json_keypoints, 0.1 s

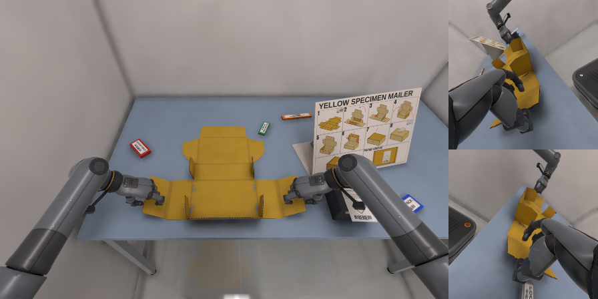R 457 -249 823, 1 10 -99, 9 99 10, 25, tips 18 18 107, 27 76 109, 6 44 75, -13 41 67. L 451 250 825, 3 -10 -99, -13 99 -10, 24, tips 17 -19 106, 27 -75 109, 6 -44 75, -13 -40 67. Base. Head 0 50. Camera 124 0 1494, 64 0 -76, 0 -100 0
{"right": {"points": [455.8, -261.4, 942.5, 455.2, -271.8, 820.9, 459.3, -226.9, 825.5], "thumb": [18.1, 17.7, 106.7], "index": [26.6, 75.5, 109.4], "middle": [5.6, 43.6, 74.6], "ring": [-13.1, 40.6, 66.7]}, "left": {"points": [447.3, 262.5, 944.0, 447.7, 272.1, 822.4, 453.5, 228.8, 826.9], "thumb": [17.3, -19.1, 106.1], "index": [26.6, -75.1, 109.4], "middle": [5.6, -43.9, 74.9], "ring": [-13.1, -40.1, 66.7]}, "base": [0.0, 0.0, 0.000], "head": [0.001, 0.872]}

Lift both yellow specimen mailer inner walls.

{"right": {"points": [455.3, -246.4, 947.2, 454.9, -246.5, 826.4, 457.5, -217.7, 829.8], "thumb": [18.7, 25.8, 104.2], "index": [26.9, 75.5, 109.5], "middle": [5.6, 43.6, 74.5], "ring": [-13.2, 40.6, 67.1]}, "left": {"points": [447.9, 248.5, 948.7, 448.8, 247.3, 828.0, 452.3, 220.9, 831.3], "thumb": [18.9, -25.8, 103.9], "index": [26.5, -75.9, 110.1], "middle": [5.6, -43.9, 75.2], "ring": [-13.1, -39.8, 66.1]}}
